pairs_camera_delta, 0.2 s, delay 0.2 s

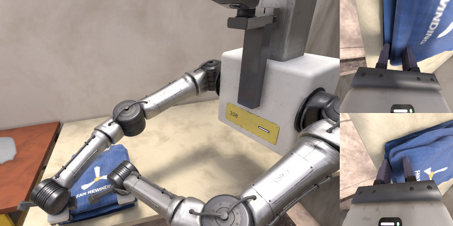R -353 338 730, -13 62 77, -26 -77 58, 31. L -160 299 776, -13 62 77, -26 -77 58, 33. Base. Camera 688, -6 -87 -49

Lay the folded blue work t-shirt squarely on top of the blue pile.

R: position x=+1 y=+0 z=-9 grip=+11 | L: position x=+0 y=+0 z=-7 grip=+9 | base forward=+0 left=+0 turn_left=+0.0
